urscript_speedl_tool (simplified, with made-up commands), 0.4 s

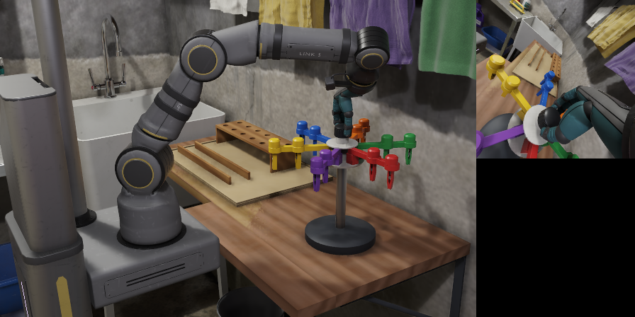R 213 366 1170, -1 100 0, -15 -1 99, 30, tips 12 16 104, 18 60 105, 3 58 106. Base. Camera 632, -1 34 94, 100 3 0

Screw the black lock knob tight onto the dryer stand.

speedl(in_tool([0.002, 0.001, 0.009, 0.02, 0.01, 1.62]), a=5)
rq_move(221)
set_thumb([0.011, 0.095, -0.044])
set_index([-0.004, -0.063, -0.027])
set_middle([0.002, -0.034, -0.012])
set_base([0.000, 0.000, 0.000])
